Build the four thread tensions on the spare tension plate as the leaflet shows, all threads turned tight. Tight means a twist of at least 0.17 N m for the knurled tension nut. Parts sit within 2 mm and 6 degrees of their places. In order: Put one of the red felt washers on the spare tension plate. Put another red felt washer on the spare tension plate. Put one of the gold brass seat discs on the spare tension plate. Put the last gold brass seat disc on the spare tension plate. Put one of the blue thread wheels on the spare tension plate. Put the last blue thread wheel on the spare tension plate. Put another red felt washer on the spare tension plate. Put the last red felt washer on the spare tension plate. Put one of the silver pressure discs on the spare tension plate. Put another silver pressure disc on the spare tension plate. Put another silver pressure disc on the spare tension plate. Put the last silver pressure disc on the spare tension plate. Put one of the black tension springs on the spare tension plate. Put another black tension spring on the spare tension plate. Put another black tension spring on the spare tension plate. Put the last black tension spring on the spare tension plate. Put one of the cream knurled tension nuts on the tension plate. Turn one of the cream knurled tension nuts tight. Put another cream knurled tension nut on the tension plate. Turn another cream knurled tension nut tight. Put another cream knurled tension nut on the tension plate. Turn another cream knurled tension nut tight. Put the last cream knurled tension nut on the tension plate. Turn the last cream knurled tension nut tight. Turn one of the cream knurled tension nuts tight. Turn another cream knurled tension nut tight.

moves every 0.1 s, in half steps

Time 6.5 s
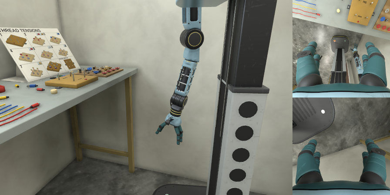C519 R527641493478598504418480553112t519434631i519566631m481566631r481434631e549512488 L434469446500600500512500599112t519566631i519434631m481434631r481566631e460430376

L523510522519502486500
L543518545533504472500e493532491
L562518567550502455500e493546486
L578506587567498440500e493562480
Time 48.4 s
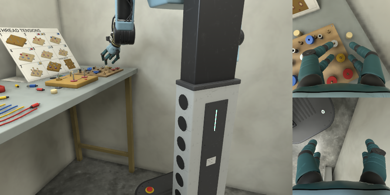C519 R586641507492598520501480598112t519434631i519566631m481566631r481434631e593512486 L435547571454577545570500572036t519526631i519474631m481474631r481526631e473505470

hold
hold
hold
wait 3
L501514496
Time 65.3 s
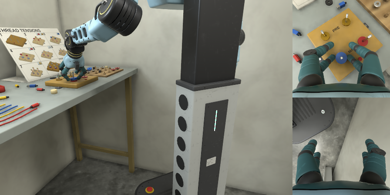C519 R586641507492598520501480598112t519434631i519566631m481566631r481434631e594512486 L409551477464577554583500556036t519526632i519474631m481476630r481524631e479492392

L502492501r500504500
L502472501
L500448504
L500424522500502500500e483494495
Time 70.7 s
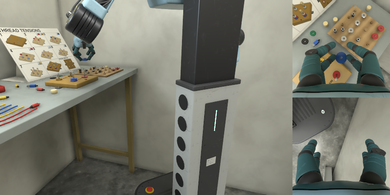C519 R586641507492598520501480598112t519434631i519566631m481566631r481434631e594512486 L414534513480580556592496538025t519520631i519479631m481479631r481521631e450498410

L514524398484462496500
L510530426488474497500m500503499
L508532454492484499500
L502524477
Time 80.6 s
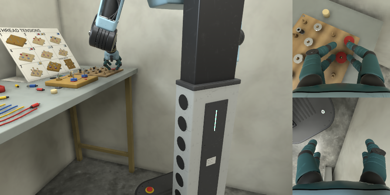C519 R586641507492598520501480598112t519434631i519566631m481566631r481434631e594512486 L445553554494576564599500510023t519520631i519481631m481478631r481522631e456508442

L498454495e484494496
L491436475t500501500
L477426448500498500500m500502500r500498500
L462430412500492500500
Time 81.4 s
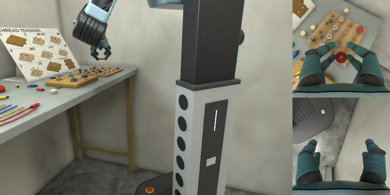C519 R586641507492598520501480598112t519434631i519566631m481566631r481434631e594512486 L432534526486576563597499523026t519521631i519479631m481478631r481522632e451502419

L437486359497470501500
L437494359497468501500m500502499r500497499e545446387
L435500358499466502500m500503499e556444395
L435506358499468502500
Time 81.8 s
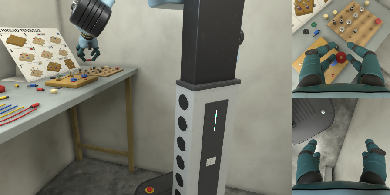C519 R586641507492598520501480598112t519434631i519566631m481566631r481434631e593512486 L421533501474576559591499541026t519521631i519479631m481478631r481522631e457493398

L438512362499470502500
L445518377497474501500
L453524395497478501500r500497499e559470461
L467532427497484501500e552494484
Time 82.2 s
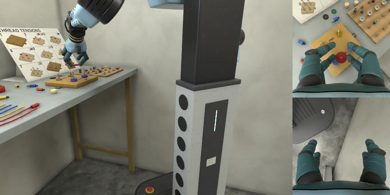C519 R586641507492598521501479598112t519434631i519566631m481566631r481434631e594512486 L411536481466577555585499553026t519521631i519479631m481479631r481522631e468484386

Re498500499 L479534455e538506498
L490526481r500497499
hold
Lm500503500
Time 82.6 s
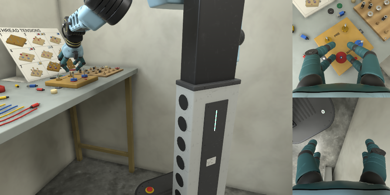C519 R586641507492598520501480598112t519434631i519566631m481566631r481434631e594512486 L409540477465577554583500555026t519521631i519479631m481479631r481521631e473485386

hold
hold
Lm500504499r500497499
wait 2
L501500503
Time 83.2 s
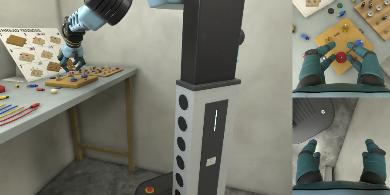C519 R586641507492598520501480598112t519434631i519566631m481566631r481434631e594512486 L409540477465577553583500556026t519521631i519479631m481479631r481521631e473485386

hold
Lr500496500
hold
hold
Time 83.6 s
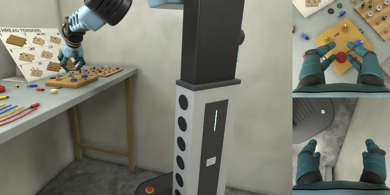C519 R586641507492598520501480598112t519434631i519566631m481566631r481434631e594512486 L409540477465577553583500556026t519521631i519479631m481479631r481521632e473485386

Lr500496499
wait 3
L503502499
L503506499
L501510498
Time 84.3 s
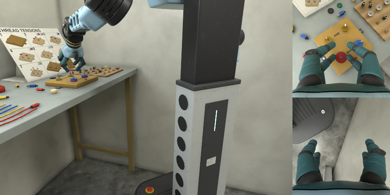C519 R586641507492598520501480598112t519434631i519566631m481566631r481434631e594512486 L410541477465577553583500556026t519521631i519479631m481479631r481521631e473485386

L500510500r500496498
L500510500m500504498
L502512501
L502514501
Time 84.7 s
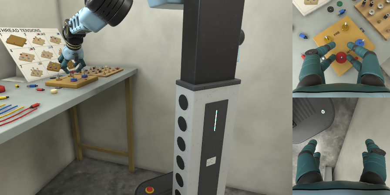C519 R586641507492598520501480598112t519434631i519566631m481566631r481434631e594512486 L410543477465577553583500556026t519521631i519479631m481479631r481521631e473486387

L502516501
L500518500r500496499
L500520500m500504499
L502520501
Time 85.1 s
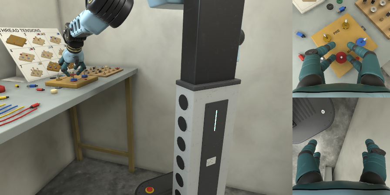C519 R586641507492598520501480598112t519434631i519566631m481566631r481434631e594512486 L410546477465577553583500556026t519521631i519479631m481479630r481521631e473487388

L502516501m500504500
L500512500r500496500
L500510500m500505500
L500510500
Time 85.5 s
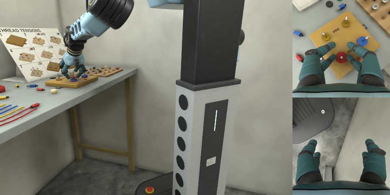C519 R586641507492598520501480598112t519434631i519566631m481566631r481434631e594512486 L410549477464577553583500556026t519521631i519479631m481479631r481521631e473488388

Lr500495499
hold
L502500501
hold
Lm500504498
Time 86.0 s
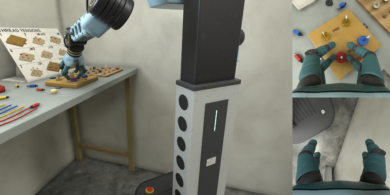C519 R586641507492598520501480598112t519434631i519566631m481566631r481434631e594512486 L410550477465577553583500556026t519521631i519479631m481479632r481521631e473488388

Lt500506500i500494500m500498499r500501499
L500498500t500507500i500493500m500495499r500503499
L500496500m500495499r500505499
Lm500495500r500505500
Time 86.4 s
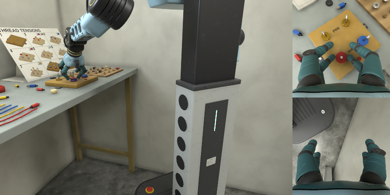C519 R586641507492598520501480598112t519434631i519566631m481566631r481434631e594512486 L410549477465577553583500556038t519527631i519473631m481475631r481524631e473488388

L502492501
L502474501
L503452503
L510432523r500501500
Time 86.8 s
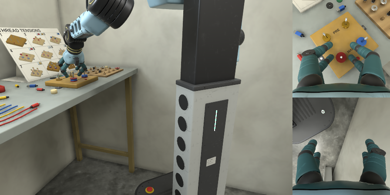C519 R586641507492598520501480598112t519434631i519566631m481566631r481434631e594512486 L410545477465577553583500556040t519528631i519472631m481472631r481527631e474487388

L523424550e489512513
L538436588500506500500
L550458619500510500500
L558476637500516500500
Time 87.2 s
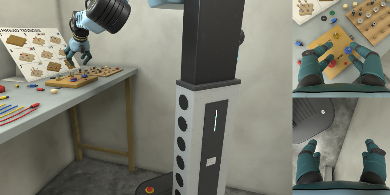C519 R586641507492598520501480598112t519434631i519566631m481566631r481434631e593512486 L415535490466577554585500553040t519528631i519472631m481472631r481528631e470492393

L561486645502520501500
L561492645502524501500
L564498643500528500500e448548609
L564502643500530500500e453540613
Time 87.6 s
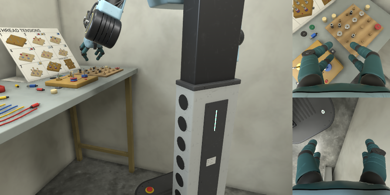C519 R586641507492598520501480598112t519434631i519566631m481566631r481434631e593512486 L426533515473577558591501542040t519528631i519472631m481472631r481528631e462503411

L565506642501530498500e462532618
L564512643503530499500
L565518642501530498500
L563524639501528498500
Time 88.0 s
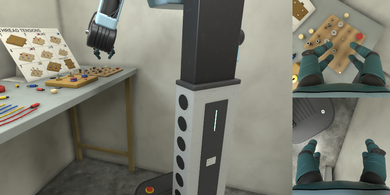C519 R586641507492598520501480598112t519434631i519566631m481566631r481434631e594512486 L437535541483577562597501526040t519528631i519472631m481472631r481528631e457508433

L562530632503526499500
L555538616503522499500
L546542596503518499500
L533544564503512499500
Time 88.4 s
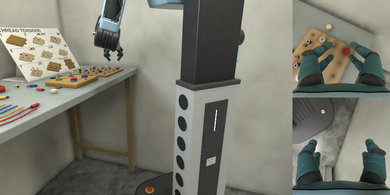C519 R586641507492598520501480598112t519434631i519566631m481566631r481434631e594512486 L447541562492577563599500513040t519528631i519472631m481472631r481528631e459508452

L520542536
L509530514
hold
L503506499
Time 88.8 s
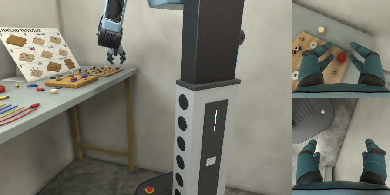C519 R586641507492598520501480598112t519434631i519566631m481566631r481434631e594512486 L449547567494577564600500510040t519528631i519472631m481472631r481528631e460508456

hold
hold
hold
hold
L500498496
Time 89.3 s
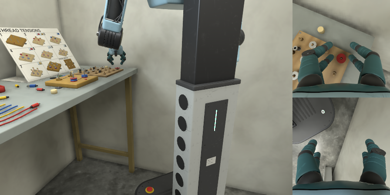C519 R586641507492598520501480598112t519434631i519566631m481566631r481434631e594512486 L450547567494576564600500510040t519528631i519472631m481472631r481528631e460508456

hold
hold
hold
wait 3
L500514496
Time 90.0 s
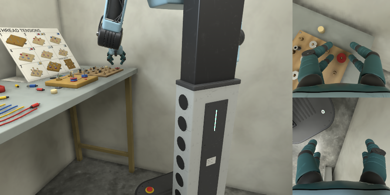C519 R586641507492598520501480598112t519434631i519566631m481566631r481434631e594512486 L450547567494576564600500510040t519528631i519472631m481472631r481528631e460508456

L500530494
L500538494
L501532496
L501520498
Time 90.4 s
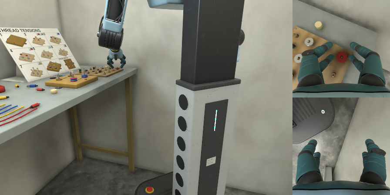C519 R586641507492598520501480598112t519434631i519566631m481566631r481434631e594512486 L449553566494576564600500510040t519528631i519472631m481472631r481528631e461508455

hold
hold
hold
L503500499t500495500i500505500m500505500r500495500
L502500501
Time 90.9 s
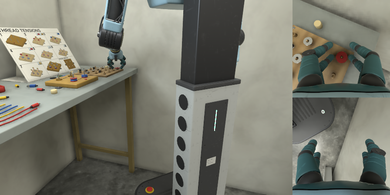C519 R586641507492598520501480598112t519434631i519566631m481566631r481434631e594512486 L450554566494576564600500510035t519526631i519474631m481474631r481526631e461508455

Lt500495500i500505500
Lt500499500i500502500m500501500r500499500
Lt500496499i500507499m500507499r500494499
Lt500495499i500508498m500508498r500492498
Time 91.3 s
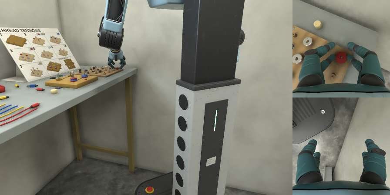C519 R586641507492598520501480598112t519434631i519566631m481566631r481434631e594512486 L450554567494576564600500510025t519521631i519480631m481478631r481522631e461508455

hold
L501498498t500496499i500505498m500507498r500493498
L501492498t500502501i500496502m500500501r500500501
L501484498
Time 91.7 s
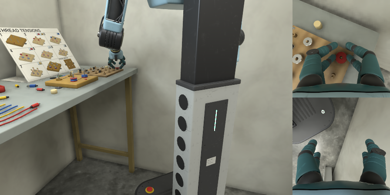C519 R586641507492598520501480598112t519434631i519566631m481566631r481434631e594512486 L450554567494576564600500510020t519519630i519483630m481478631r481522631e462508455

L501470498i500495502e490496498
L500458496
L493438480r500498500
L483428457500498500500m500502500
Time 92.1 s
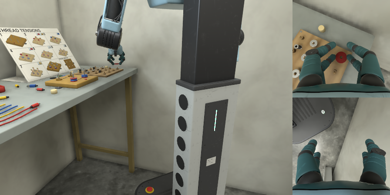C519 R586641507492598520501480598112t519434631i519566631m481566631r481434631e593512486 L449546565493576564599500510025t519521631i519480631m481478631r481522632e460508454

L467428425500492500500
L452440397500486500500
L444456379498480499500
L442468370498476499500m500502499e490492389
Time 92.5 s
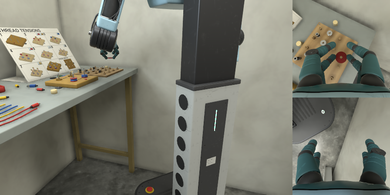C519 R586641507492598520501480598112t519434631i519566631m481566631r481434631e593512486 L441535547488576563598500519025t519521631i519480631m481478632r481522632e457508440

L441478367498472499500r500498499e498486385
L439486366499468502500e510480383
L439494366499466502500m500502499r500497499
L439498366499466502500m500503499
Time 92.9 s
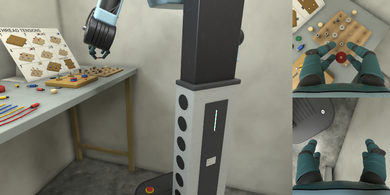C519 R586641507492598520501480598112t519434631i519566631m481566631r481434631e593512486 L430533524477576560593499537025t519521631i519479631m481478631r481522631e458505420

L440506369497468501500
L442512374497472501500
L448520387497474501500
L458526406499478502500
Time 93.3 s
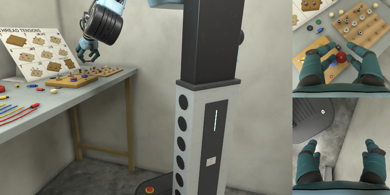C519 R586641507492598520501480598112t519434631i519566631m481566631r481434631e593512486 L420535503467577556586499551025t519521631i519479631m481479631r481522631e465499403

L472532435r500497499
L483534461499492502500m500503500e515486478
L492524482
hold
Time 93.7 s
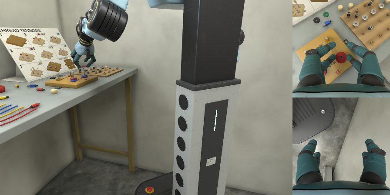C519 R586641507492598520501480598112t519434631i519566631m481566631r481434631e594512486 L417540496464576554583500555025t519521631i519479631m481478631r481521631e469496398

hold
L500500500r500497499
Lm500504499
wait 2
L501500503
hold
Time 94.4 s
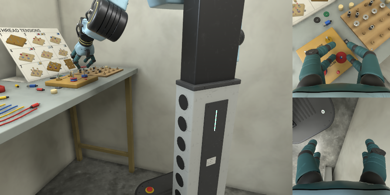C519 R586641507492598520501480598112t519434631i519566631m481566631r481434631e594512486 L416540496464576554583500555025t519521631i519479631m481479631r481521631e469496398

Lr500496500
hold
hold
Lm500504498
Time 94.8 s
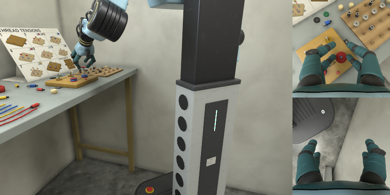C519 R586641507492598520501480598112t519434631i519566631m481566631r481434631e594512486 L416540497464576554583500555025t519521631i519479631m481479631r481521632e469496398

hold
Lr500496499
hold
Lm500504499
Lr500496498
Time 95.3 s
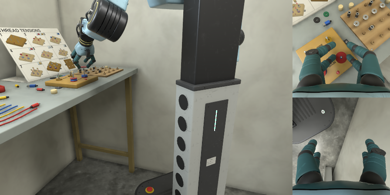C519 R586641507492598520501480598112t519434631i519566631m481566631r481434631e594512486 L416540497464576554583500555025t519521631i519479631m481479631r481521632e469496398

hold
hold
hold
Lm500504500
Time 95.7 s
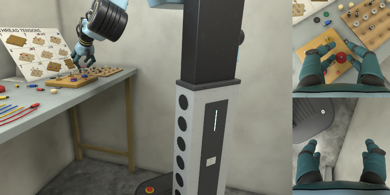C519 R586641507492598520501480598112t519434631i519566631m481566631r481434631e594512486 L416540497464576554583500555025t519521631i519479631m481479631r481521631e469496398

hold
hold
Lr500496499
hold
L501502503
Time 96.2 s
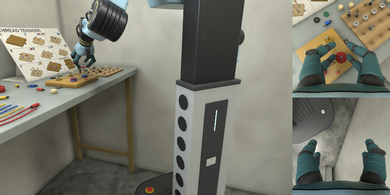C519 R586641507492598520501480598112t519434631i519566631m481566631r481434631e594512486 L416540497464576554583500555025t519521631i519479631m481479631r481521631e469496398

L501504503
L499506502
L500508500
L500510500
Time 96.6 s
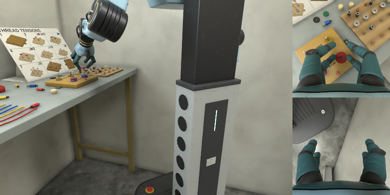C519 R586641507492598520501480598112t519434631i519566631m481566631r481434631e594512486 L416541497464576554583500555025t519521631i519479631m481479631r481521631e469497398

L503512499
L502514501m500505498
L502516501r500495500
L500516500
